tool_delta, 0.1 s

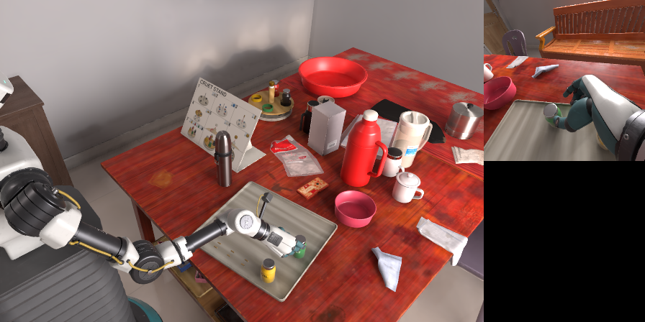R 176 1004 793, 49 72 49, 70 1 -71, 31, tips 15 15 124, 15 78 125, 7 44 74, -10 40 66, -21 39 59. Base. Camera 1124, 0 64 77, 100 0 0

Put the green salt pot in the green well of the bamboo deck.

R501498510500500500501t501500500i500500500m500500500r500500500l500500500 B500500500
